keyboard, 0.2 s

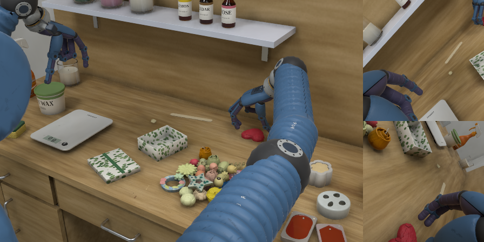R 201 704 1256, 9 97 22, -91 -1 41, 88, tips 15 -10 141, 23 93 142, 6 93 142, -9 32 70. L -323 478 1185, 0 100 0, -56 0 -83, 84, tips 15 27 139, 15 -111 142, 6 -34 81, -8 -31 71. Camera 743, -1 47 88, 100 3 0

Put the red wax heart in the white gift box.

R> a1 f4
